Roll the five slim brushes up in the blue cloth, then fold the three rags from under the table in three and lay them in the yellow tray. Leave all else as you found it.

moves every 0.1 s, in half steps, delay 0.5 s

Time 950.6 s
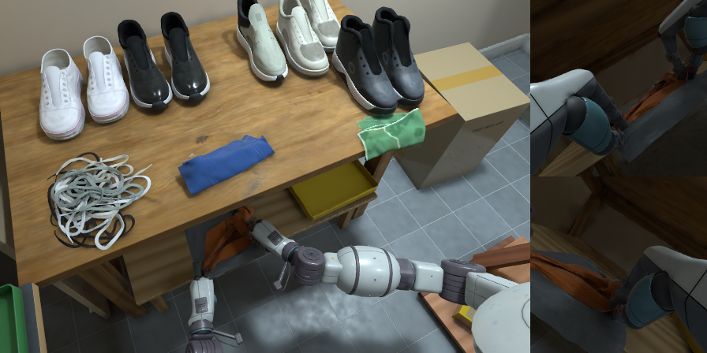C556 R495772376463583543446444562000t518547653i531560654m505563654e645750327 L456776342487569571513573433020t520460653i530426657m506413654e486742175

L501506498509500502500
L499508498509500502500
L499510498509500502500
L501510496509500502500
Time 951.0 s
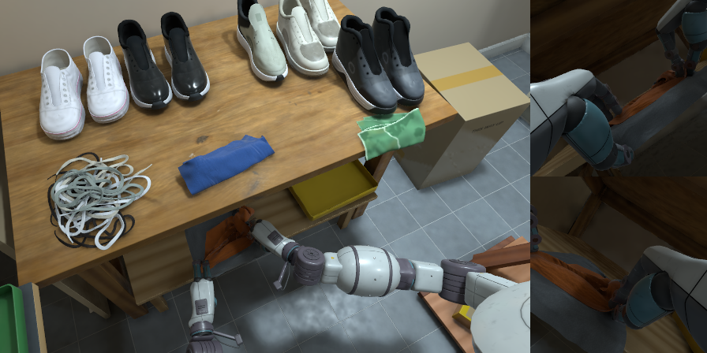C556 R495772376463583543446444563000t518547653i531560654m505563654e645750327 L456778342486567573512575435058t521481653i530402654m506404654e489744176

L501510496509500502500
L501510498511500503500
L500510500513500502500
L500510500513500502500
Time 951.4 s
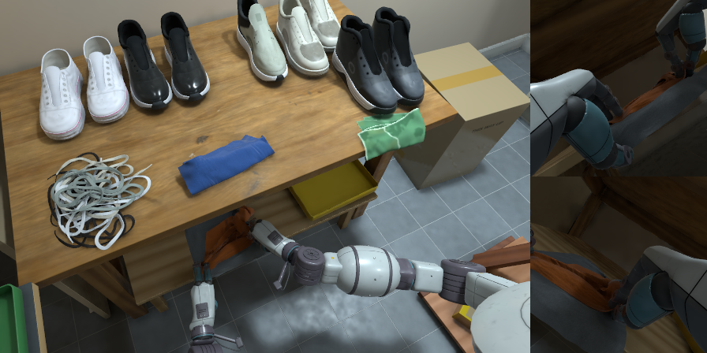C556 R495772376463583543446444562000t518547653i531560654m505563654e645750327 L456780342485561578511579440056t521480653i530404655m506404654e494747176

L500512500513500502500
L500512500513500502500
L500512500515500502500
L500510500
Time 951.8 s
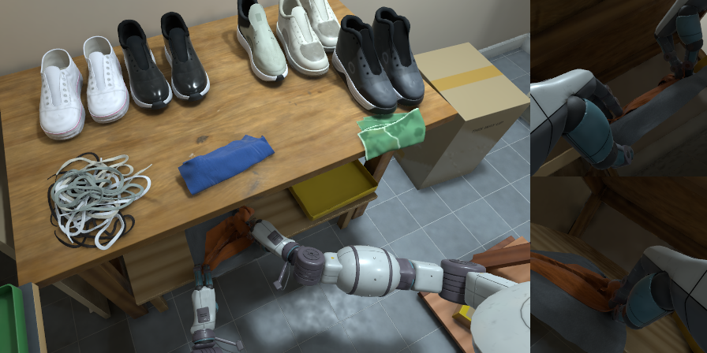C556 R495772376463583543446444562000t518547653i531560654m505563654e645750327 L456781341485554583510584447056t521480653i530404655m506404654e498750177

L500508500504498501500
L500508500509498503500
L499510502518500503500m500502500
L497512505520500503500m500503500
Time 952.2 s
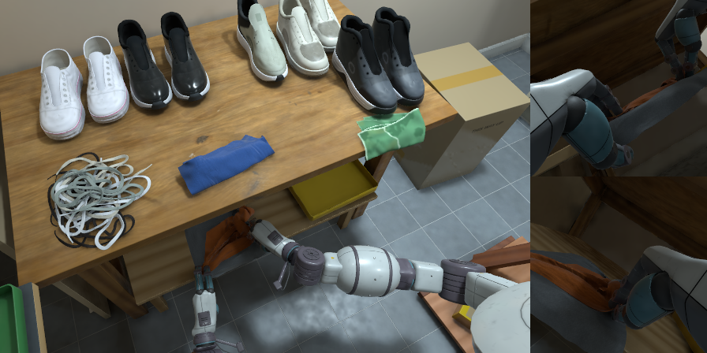C556 R495772376463583543446444562000t518547653i531560654m505563654e645750327 L456783341484546587509589454056t521480653i530404655m506403654e502752180

L498510507518500503500
hold
L499506502502500501500m499504500
hold
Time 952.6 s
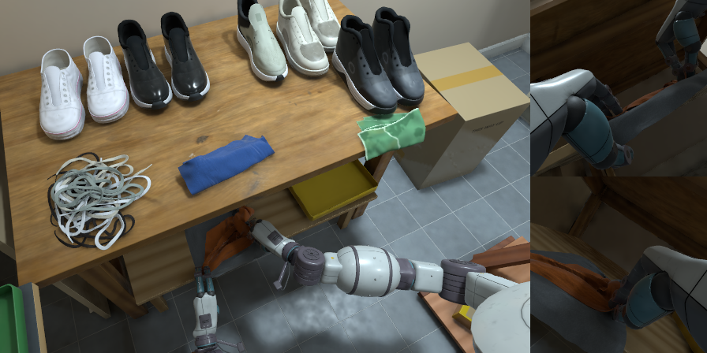C556 R495772376463583543446444562000t518547653i531560654m505563654e645750327 L456784341483539590507592462057t521480653i530403655m506402655e505755182

hold
hold
Li499501500m501505499
hold
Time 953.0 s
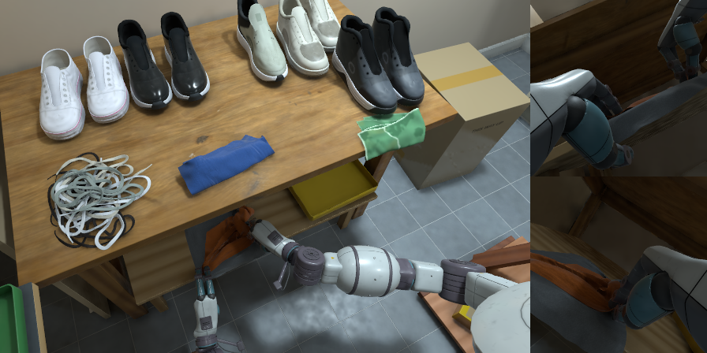C556 R495772376463583543446444562000t518547653i531560654m505563654e645750327 L456784342482529594505596472057t521480653i530403655m506402655e508758188

Li500502500
hold
L500504500m500505499
hold
